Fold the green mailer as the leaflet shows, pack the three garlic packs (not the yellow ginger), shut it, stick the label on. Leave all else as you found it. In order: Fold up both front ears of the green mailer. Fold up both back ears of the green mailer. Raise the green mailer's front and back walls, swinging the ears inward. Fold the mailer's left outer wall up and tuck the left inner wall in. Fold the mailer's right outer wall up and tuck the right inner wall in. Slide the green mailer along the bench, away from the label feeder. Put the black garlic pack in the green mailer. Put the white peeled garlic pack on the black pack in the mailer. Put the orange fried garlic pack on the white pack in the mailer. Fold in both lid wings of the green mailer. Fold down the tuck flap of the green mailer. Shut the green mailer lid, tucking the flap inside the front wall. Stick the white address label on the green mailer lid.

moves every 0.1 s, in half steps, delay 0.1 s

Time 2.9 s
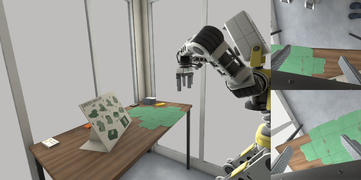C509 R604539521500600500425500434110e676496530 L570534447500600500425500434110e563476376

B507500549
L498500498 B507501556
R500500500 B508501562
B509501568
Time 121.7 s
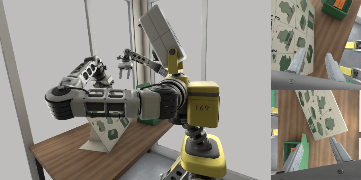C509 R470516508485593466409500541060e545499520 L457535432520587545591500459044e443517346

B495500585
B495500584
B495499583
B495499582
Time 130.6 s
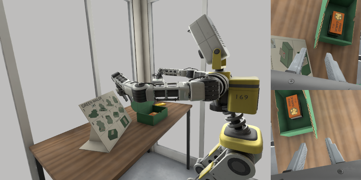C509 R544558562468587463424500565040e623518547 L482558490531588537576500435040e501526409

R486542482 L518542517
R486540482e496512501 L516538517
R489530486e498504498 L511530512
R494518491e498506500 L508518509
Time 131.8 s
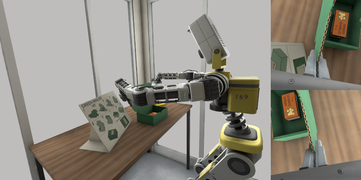C509 R540568557469587463424500565002e623522547 L487568494531588537576500435002e502532411

hold
R503500495500512500500 L505500495500488500500
R508500490500524500500 L511500492500476500500
R513500485500534500500 L516500490500464500500
R515500483500542500500 L518500490500456498500
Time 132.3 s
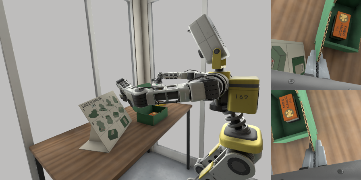C509 R541568557465587466430500571002e627522548 L487568493528588540582500442002e501532407

R514500479500550500500 L525500491500450498500
R514500477500554500500 L527500492500446498500
R511500473500558498500 L529500494500442498500
R508500472498560498500e531472500 L530500496500440498500
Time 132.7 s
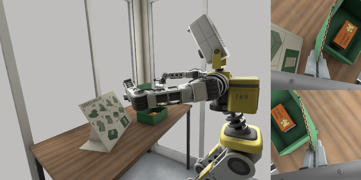C509 R544568552455587481459499591002e640520551 L492568491512587547597501475002e500533396

R506500468500560498500 L531500500500440498500e498486492
R502500469500562498500 L531500504500440498500
R498500470498562498500 L530500508498440498500
R494500471498560498500 L529500510498440498500
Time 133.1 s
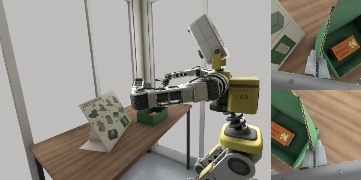C509 R545568546451587502503500600002e644514550 L499568491490587548598500519002e500531393

R492500471500558500500 L527500513500442500500
R490500471500556500500 L526500515500444500500
R487500476500554498500 L522500516500446498500
R485500479498552498500e439482482 L518500519500448498500
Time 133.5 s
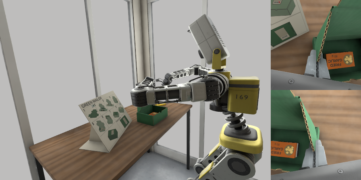C509 R544568540456587522545500589002e636509549 L504568494471587539581500559002e501530403

R486500482500544500500e447484482 L514500518500456500500
R491502486500534502500e458490484 L511502512502466502500
R500508488508520511500 L511508502508482511500
R510516490516506519500 L513514493516494519500
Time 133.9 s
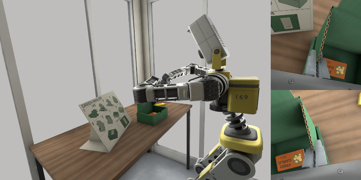C509 R541568536465587535571500570002e625506545 L508568497460587528557500582002e503529415

R514520491519498523500 L514518487519500525500
R514522491521496522500 L512520487519504525500
R515522493521496522500 L510522488519506525500
R515524495523492522500 L507522486520508527500
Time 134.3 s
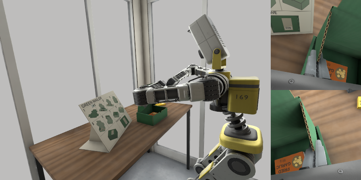C509 R543572534452574547572502569002e626509546 L510572495446575539556498583002e503533412

R514524497523490522500 L505522487518510527500
R514522497522490518500e503526505 L505522487515510525500e498516482
R508514498513494512500 L503514493509506514500
R502506500505498503500 L502504498503502505500
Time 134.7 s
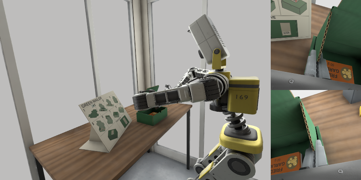C509 R546577533438556554566501575002e628516548 L512577492436557552563499578002e502538407

L500500500
hold
L500500500500500500524
hold
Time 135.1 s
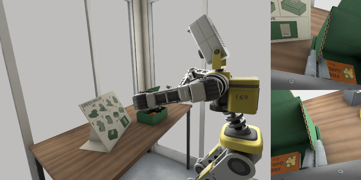C509 R547577533436554555566501575002e628516548 L512577492435554554564499577002e502538407

hold
hold
L500500500
L507500494500500498500
L516500487497500496500
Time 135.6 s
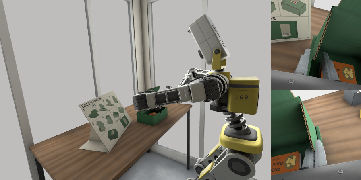C509 R547577533436554555566501575002e628516548 L512577492435554554564499577026e502538407

L530502476495500495500
L535500462493502493504
L512486449485512497500
L478468441474526503508
